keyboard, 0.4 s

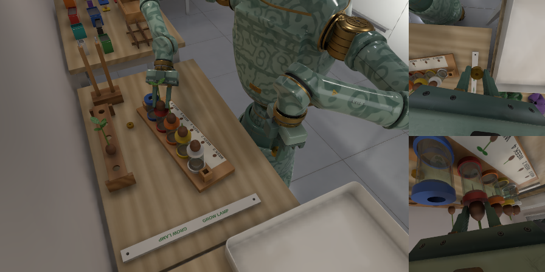R -163 685 736, -8 66 -75, 99 0 -10, 35. L 179 560 429, 0 100 0, 25 0 -97, 27. Base. Camera 821, -1 76 65, 100 1 0

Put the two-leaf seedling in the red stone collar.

R> f1 z11 L> x8
